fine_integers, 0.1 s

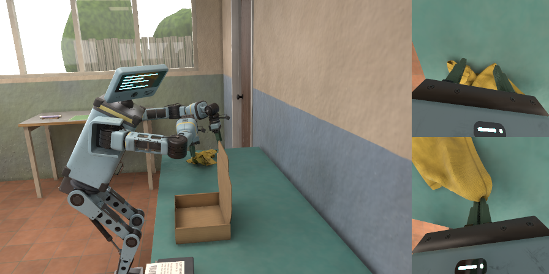R 481 -18 100, 8 5 -100, 50 -86 0, 3. L 663 133 130, 20 -5 -98, -27 -96 0, 62. Base. Camera 400 -1762 693, 9 96 -27, 99 -10 -3
48127,-1815,10047,-30012,-8120,-1431,288,66331,13305,13000,30689,-4173,3247,6173,0,0,0

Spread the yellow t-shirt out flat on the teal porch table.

47068,-2402,7748,-30150,-7962,-1334,40,66355,13293,12996,30692,-4173,3250,6173,2,-14,0
